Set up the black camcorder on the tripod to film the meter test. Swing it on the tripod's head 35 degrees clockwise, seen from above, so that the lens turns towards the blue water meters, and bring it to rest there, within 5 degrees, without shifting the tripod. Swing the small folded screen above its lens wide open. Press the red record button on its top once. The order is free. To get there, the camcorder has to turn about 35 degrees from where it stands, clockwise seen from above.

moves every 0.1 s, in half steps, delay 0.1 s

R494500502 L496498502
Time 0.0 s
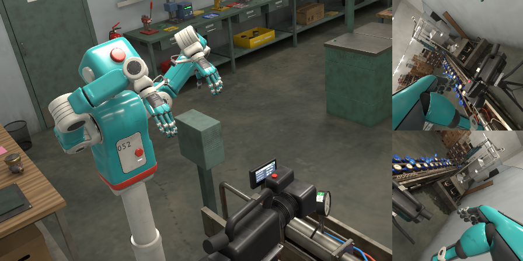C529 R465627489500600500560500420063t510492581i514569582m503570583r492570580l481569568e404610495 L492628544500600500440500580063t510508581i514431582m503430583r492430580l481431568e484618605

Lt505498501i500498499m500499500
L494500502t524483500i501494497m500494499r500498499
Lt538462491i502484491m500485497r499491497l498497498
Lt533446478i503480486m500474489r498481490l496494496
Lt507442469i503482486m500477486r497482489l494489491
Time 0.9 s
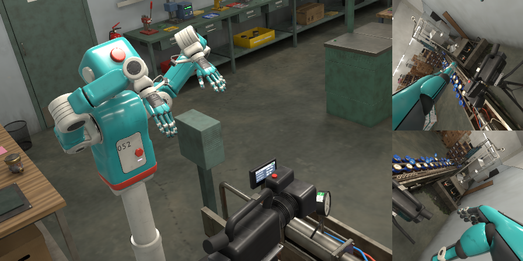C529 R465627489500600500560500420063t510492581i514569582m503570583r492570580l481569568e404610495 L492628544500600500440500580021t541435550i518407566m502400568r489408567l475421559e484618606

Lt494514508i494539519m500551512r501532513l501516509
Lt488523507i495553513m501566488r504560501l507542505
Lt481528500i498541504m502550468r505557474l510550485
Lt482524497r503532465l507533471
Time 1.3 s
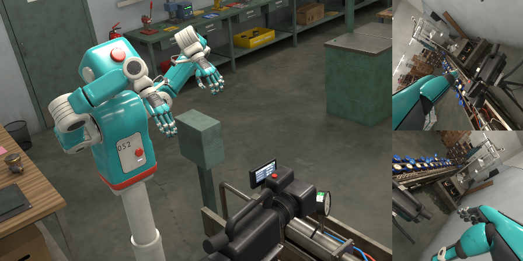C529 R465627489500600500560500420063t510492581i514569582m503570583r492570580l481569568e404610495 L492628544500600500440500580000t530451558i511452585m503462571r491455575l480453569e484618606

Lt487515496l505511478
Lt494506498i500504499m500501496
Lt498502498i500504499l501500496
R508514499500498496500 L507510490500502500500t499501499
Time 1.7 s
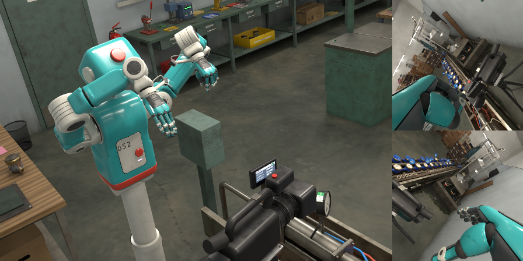C529 R465627489500600500560500420063t510492581i514569582m503570583r492570580l481569568e404610495 L492628544500600500440500580000t515470555i511466583m504471549r493473544l485475542e484618606

R529536494501496492500 L522528476498506498500t499501499
R549556490501494490500 L539544463496508498500
R561570486501494488500 L550556453496510498500
R565578485501492486500 L552562452496512498500
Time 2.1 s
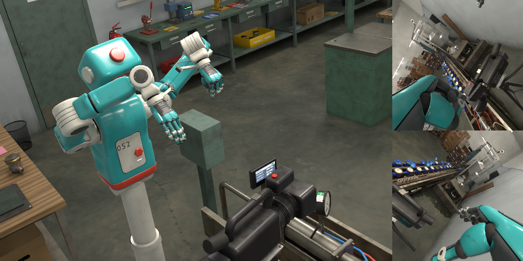C529 R473636487506600500562497422063t510492581i514569582m503570583r492570580l481569568e409616493 L499635538501600498444502583000t514471553i511468582m504471549r493473544l485474539e488620602

R563582487501492484500 L550566452496512498500
R559582488499492484500 L548566453494512498500
R555582490499492484500 L543568457494512496500
R553584492501492484500 L541570459496512496500
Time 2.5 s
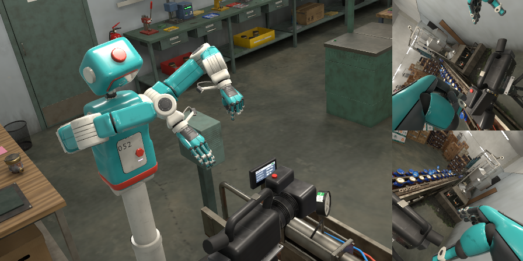C529 R489654484516599501566490426063t510492581i514569582m503570583r492570580l481569568e417627491 L511650526502600495452505588000t514471553i511468582m504471549r493473544l485474539e492623596

R551586490501492484500 L541574461496512498500
R545590489501492486500 L539578465494512498500
R539594491499492486500e537580517 L532584468494510496500
R526586496499494486500e527580514 L522576478496508496500
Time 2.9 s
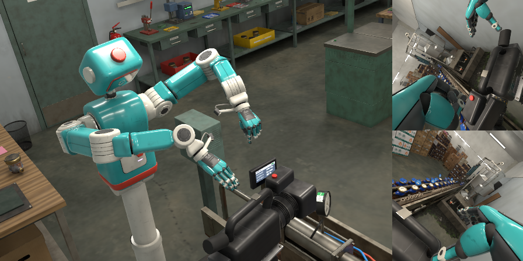C529 R501673481527596504569484430063t510492581i514569582m503570583r492570580l481569568e425642493 L521667518503600492460509591000t514471553i511468582m504471549r493473544l485474539e497627587

R510568499501496490500e515568513 L509560489498508498500
R498540502500496494500e507542511 L498534498
R492514503 L492512501
hold
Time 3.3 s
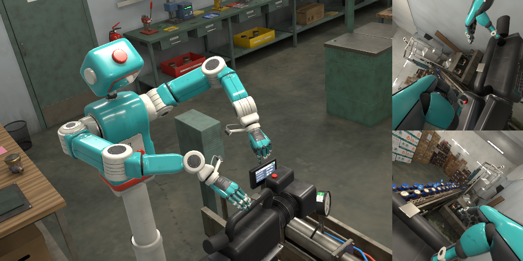C529 R505686480532595505571479432063t510492581i514569582m503570583r492570580l481569568e426651494 L525678515504599491464510593000t514471553i511468582m504471549r493473544l485474539e498629584

hold
R492498503
hold
hold
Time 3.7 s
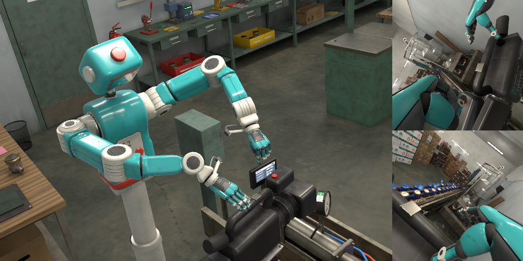C529 R505686480532594505571479432063t510492581i514569582m503570583r492570580l481569568e426651494 L524678515504599491464510593000t514471553i511468582m504471549r493473544l485474539e499629584

L490498503
L488496503
L488496503
hold
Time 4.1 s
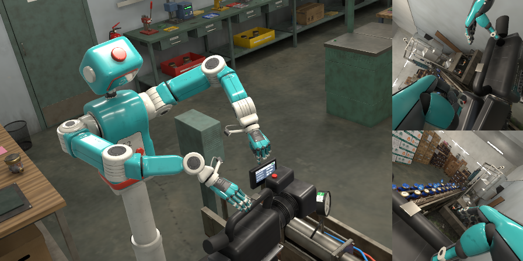C529 R505686480532594505571479432063t510492581i514569582m503570583r492570580l481569568e426651494 L524678515504599491464510593000t514471553i511468582m504471549r493473544l485474539e498629584

hold
R490518503t500502501i500498501m500498500r500498500l500498501 L496520502498502500500
R490538505500502500500t500505501i500495501m500495500r500495500l500496502 L500540500
R490540503m500495500r500495500 L500542500
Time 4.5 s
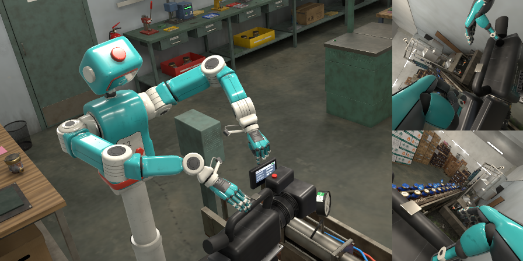C529 R505689481533594505570479432063t510493582i514568582m503569583r492569580l482567568e426653494 L524681515503599490465511593000t514471553i511468582m504471549r493473544l485474539e499631583

R492534503t500505500i500495500m500495500r500495500l500499501e505530512 L494534504
R492524503t500504500i500496500m500495500r500495500l500499500e505528512 L481520515
R490516503t500504500i500497500m500495500r500495500l500498501 L470506530
R490508505t500505500i500496500m500495500r500495500 L464498550
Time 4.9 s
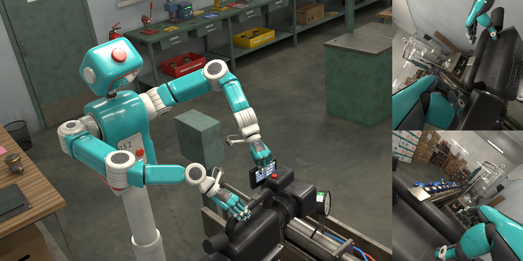C529 R505696480532595505570479432052t510500582i514561583m503562583r492562580l482564570e426658496 L523687517504599490465511593000t514471553i511468582m504471549r493473544l485474539e499632585

R490504505m500495500r500495500l500491502 L465498564i500501500
Rt500504500i500497500m500495500r500495500l500492502 L475498570
Rt500504500i500497500m500495500r500495500l500495501 L489498569
Rt500504500i500496500m500495500r500495500l500494500 L497500566e471616564
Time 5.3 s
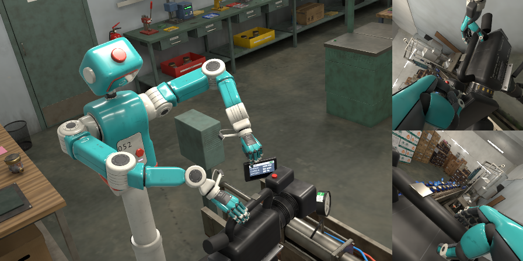C529 R505697481532595504570479432043t510504582i514558583m503556583r492556580l481557572e426658496 L519687528504599489465511593000t514471553i511467583m504471549r493473544l485474539e497638598

R492500501t500504500m500495500r500495500 L515500573i500502499e463624543
Rt500504500i500496500m500495500r500495500l500495500 L536500583502500500500
Rt500504500i500496500m500495500r500495500l500494500 L555500574
Rt500504500i500496500m500495500r500495500l500494500 L568500557i500502499
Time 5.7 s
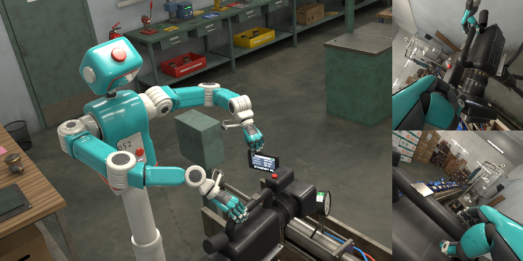C529 R504697481532595504570479432033t510509582i514554583m503550583r492550580l481551572e426659496 L524687543504599489465511593000t514471553i511468582m504471549r493473544l485474539e489662609

Rt500504500i500494500m500499500r500495500l501500500 L562500533i500501500
Rt500505500i500494500r500501500 L547498513500502500500e527444482
Rt500505500i500494500m500501500r500502500 L537498509i500501500e532420476
Rt500505500i500498500 L537496509i500499500e531398464
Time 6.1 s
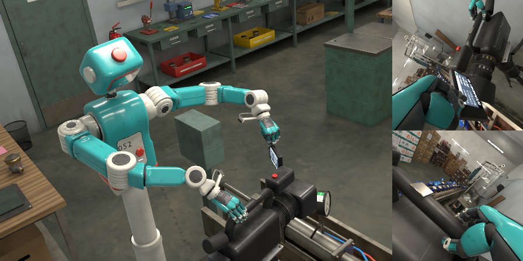C529 R505697481532595505570479432023t510515582i514548583m503548583r492547581l482549572e426659496 L539688551502599490466511594000t514471553i512470582m504471549r493473544l485474539e493653606

Rt500505500 L540492503500496498500
Rt500507498i500492498m500497499r500499500 L539492491i500499500
Rt501516494i500486496m500494498r500497499l500499500 L531496482500500498500i499497501
Rt503524489i499481494m500492498r500496499 L524498480
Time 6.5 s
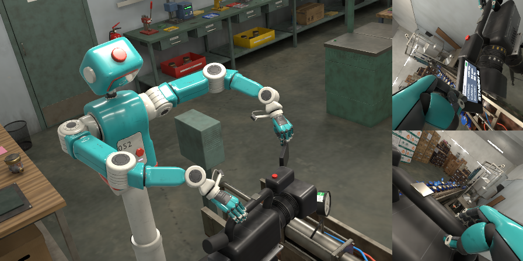C529 R505697481532595504570479432020t510517582i514547583m503547583r492548580l482549572e426659496 L550687550504599490465510593000t514471553i512470581m504471549r493473544l485474539e499640594

Rt503525489i499482494m500493498r500496499 L513496485498500500500
Rl499499500 L501496490
Rt503525488 L492484497
Rl500499500 L488466503
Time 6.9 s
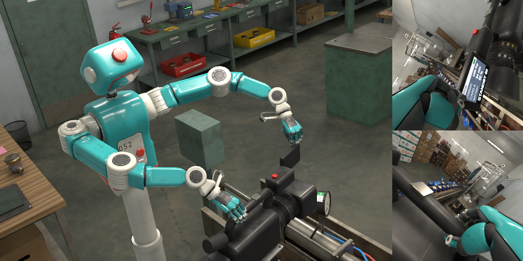C529 R505697481532595504570479432017t510518582i513545583m502545582r492545580l482548572e426659496 L554687547504599490465511593000t514471553i511468582m504471549r493473544l485474539e500640588

R488496505500504498500l500498500 L482454493i500501500
R485496509500512500500 L478448470498498498500
R481494513500520500500 L472452444496496498500
R477494518500528500500 L467464425494496498500
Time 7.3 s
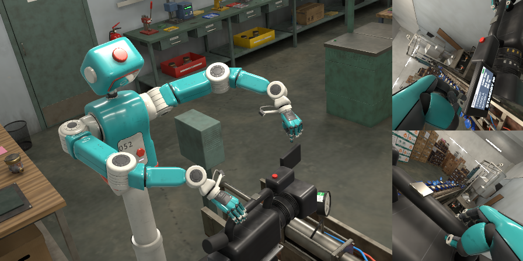C529 R504698481533595503566479428017t509519581i513546583m502546582r492546580l482549572e426659495 L553678542504599489464512593000t514471553i511468582m504471549r493473544l485474539e499635588

R476494522500532500500 L462476417494496498500e505490454
R476494524500534500500 L460484413496496498500e504496444
R476494524500534498500 L462492413496494498500
R478494524500534498500t505523490i500482494r500496499 L462498413494496498500
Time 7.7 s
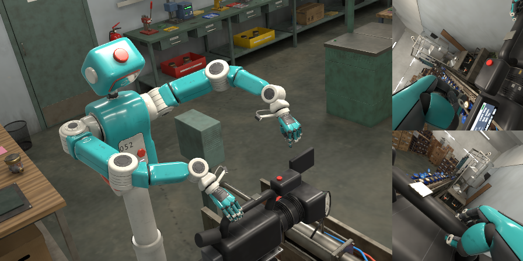C529 R502698484533594495547479414017t509519581i513546583m502546583r492546580l482549572e427659497 L548674522506599486462515591000t514471553i511468582m504471549r493473544l485474539e499631579

R480494525500534500500 L462504413494496498500
R482494525500534502500 L464512413494496498500
R484494523500530500500 L467520429494496498500
R487494519500522500500 L471526454496496498500e489520435
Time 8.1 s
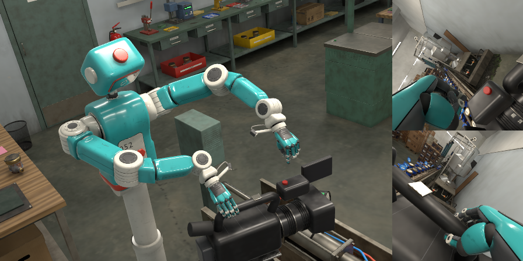C529 R500698487531594488528479406017t510519582i515546583m503546583r491546580l482549572e430659501 L543676505508598483459519589000t514471553i511468582m504471549r493473544l485474539e499631568

R489494515500512500500 L480518478e488514451
hold
L490498505
hold
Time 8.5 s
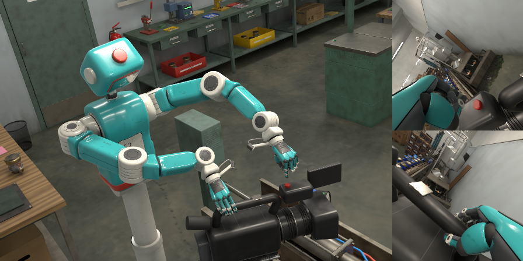C529 R500698489530594485518479404017t511519582i515546583m503546583r491545580l482548572e432660505 L541680497509598481458521588000t514471553i511468582m504471549r493473544l485474539e497632560

L490498505500500498500
hold
Rt502518494i498487496m500496499
R492492503t500505499i499496499m500499500r500499500l500499500
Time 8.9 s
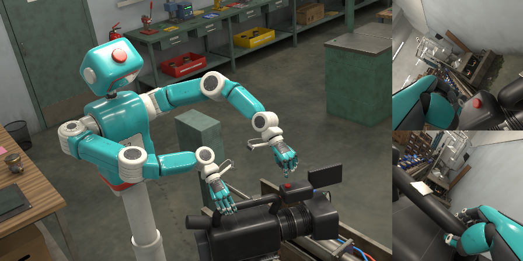C529 R500698489530594485518479404017t511519582i515546583m502546583r491545580l482548572e432660505 L541680498509598481458521588000t514471553i511468582m504471549r493473544l485474539e497632560

R492490503t500499500i500501500m500501500r500501500l500501500
R490488503t500497500i501503500m500503500r500504500l500504500
R490488503t501495500i501505500m500505500r500505500l500506500
R492486501t500482499i500516498m500518499r500518499l500512499
